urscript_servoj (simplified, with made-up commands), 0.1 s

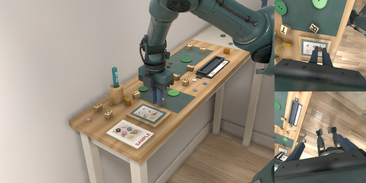R joints 119 4 -84 89 -61 98 -92, 346 63 1177, 0 0 -100, 0 -100 0, 110. L joints 30 133 -72 126 109 -44 -52, 168 511 936, 1 -2 -100, -69 -73 0, 15. Torso joints 405. Base. Camera -677 561 1508, 85 1 -53, -2 -100 -6
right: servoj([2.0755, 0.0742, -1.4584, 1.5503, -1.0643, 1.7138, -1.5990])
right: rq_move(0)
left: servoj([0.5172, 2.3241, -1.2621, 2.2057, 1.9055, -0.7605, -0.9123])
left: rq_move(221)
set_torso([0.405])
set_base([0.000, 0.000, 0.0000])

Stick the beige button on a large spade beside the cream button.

left: servoj([0.4992, 2.2906, -1.3165, 2.1989, 1.8463, -0.7082, -0.9262])
left: rq_move(232)
set_base([0.000, 0.000, 0.0003])
